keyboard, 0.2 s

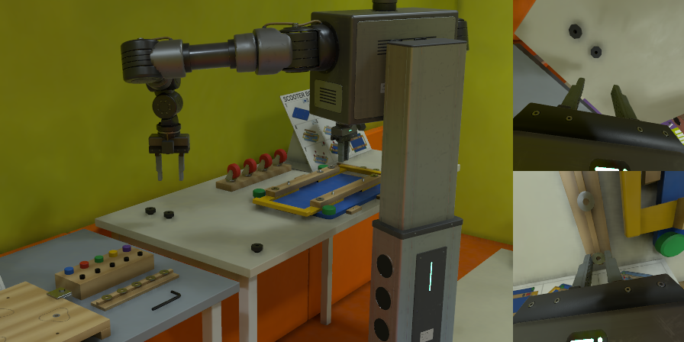R 317 689 2577, 0 100 0, -62 0 -78, 23. L -248 586 1997, 0 100 0, 100 0 -1, 49. Base. Camera 727, 0 28 96, 100 0 0

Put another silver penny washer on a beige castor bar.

R> a14 r25 s22 q5 x8
